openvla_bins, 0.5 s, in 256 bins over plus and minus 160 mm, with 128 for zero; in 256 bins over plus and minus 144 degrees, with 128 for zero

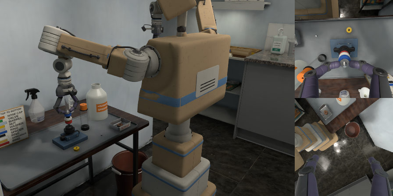R 49 -281 1439, -2 94 35, -21 -35 91, 126, tips 0 -74 146, 0 74 147. L -378 71 1166, -2 94 35, -65 26 -72, 19, tips 0 20 131, 0 -16 131. Base. Camera 645, 2 -94 -35

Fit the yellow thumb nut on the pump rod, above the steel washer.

128 128 128 128 128 128 255 128 128 128 128 128 128 143 132 116 128 127 128 68 128 133 127 128 120 127 128 128 128
